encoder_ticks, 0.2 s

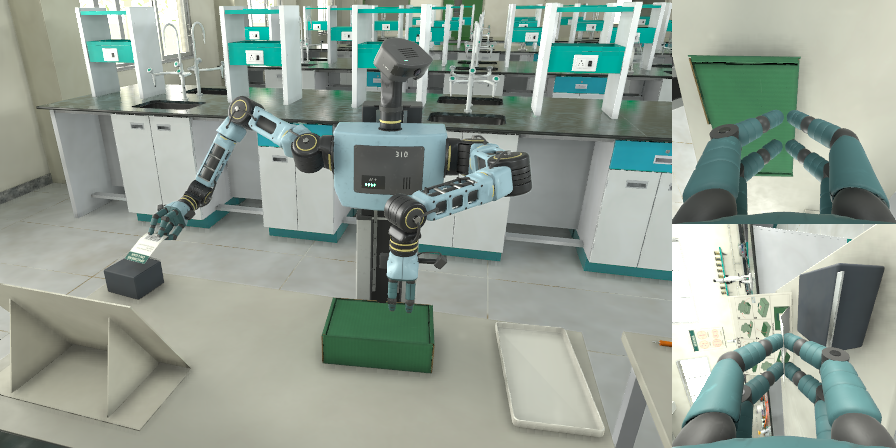R joints 53 131 -121 98 -113 -52 27, 206 -682 147, 92 -27 -29, -28 8 -96, 0, tips 18 -6 130, 19 5 130, -19 5 131, -19 -6 131. L joints 99 16 -102 74 101 -84 -125, 531 49 164, 0 0 -100, 100 -1 0, 3, tips 18 10 128, 19 -8 128, -19 -9 128, -19 9 128. Torso joints 667. Base. Camera 1485 40 771, -91 -13 -40, -14 99 -1
2649,3538,672,3160,764,1459,2353,0,18,-6,130,19,5,130,-19,5,131,-19,-6,131,3179,2232,886,2888,3203,1097,629,3,18,10,128,19,-8,128,-19,-9,128,-19,9,128,667,0,0,2048

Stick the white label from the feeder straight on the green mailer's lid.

2701,3557,710,3295,857,1556,2208,0,18,6,123,19,-15,118,-19,-15,118,-19,15,119,3179,2234,886,2890,3202,1098,630,11,18,15,131,19,-15,131,-19,-15,131,-19,15,131,667,0,0,2048
